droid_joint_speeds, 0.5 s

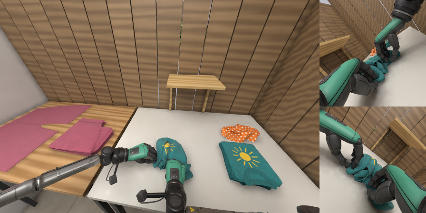R joints 48 29 -94 119 -21 -91 93, 400 9 819, 41 1 -91, 91 0 41, 7, tips 15 36 124, 21 58 125, 4 57 125, -12 56 122, -28 58 110. L joints 27 60 -53 104 138 -25 -92, 437 103 818, 23 -52 -83, -35 75 -56, 2, tips 15 -40 124, 21 -58 125, 4 -56 126, -12 -57 122, -28 -59 109. Torso joints 268. Base. Camera 135 14 1343, 83 13 -54, 15 -99 -1

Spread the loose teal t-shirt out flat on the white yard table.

[0.00, 0.00, 0.01, -0.02, 0.01, 0.03, 0.00, 1.00, -0.001, 0.012, 0.001, 0.000, -0.014, 0.000, 0.000, -0.015, 0.000, 0.000, -0.014, -0.001, 0.000, -0.014, -0.001, 0.02, -0.03, -0.02, -0.03, -0.02, 0.00, 0.01, 1.00, -0.001, -0.011, 0.000, 0.000, 0.015, 0.000, 0.000, 0.017, -0.001, 0.000, 0.017, 0.000, 0.001, 0.016, 0.000, 0.000, 0.000, 0.000, 0.000]
